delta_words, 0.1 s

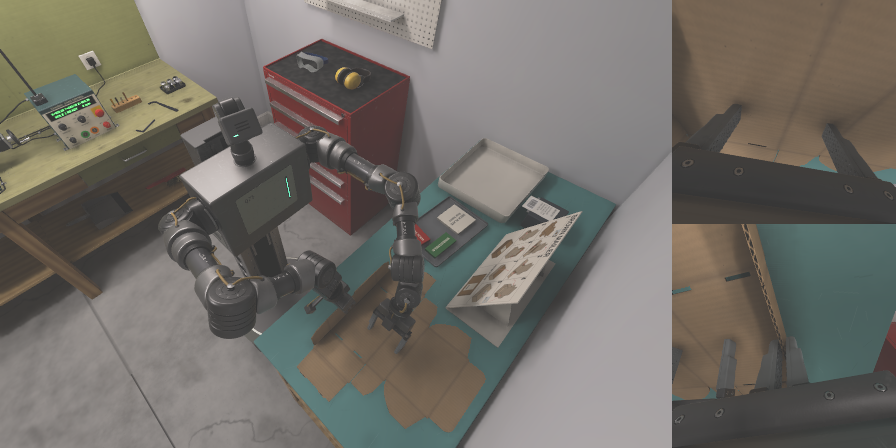R -9 1037 476, 24 97 9, -71 11 69, 7. L 117 1080 386, -30 90 -31, 72 0 -70, 99. Base. Camera 1098, -3 79 62, 100 3 0

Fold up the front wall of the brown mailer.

R right 1 near 2 tipaway 0 close 7 L left 1 down 11 away 1 tipaway 0 open 1
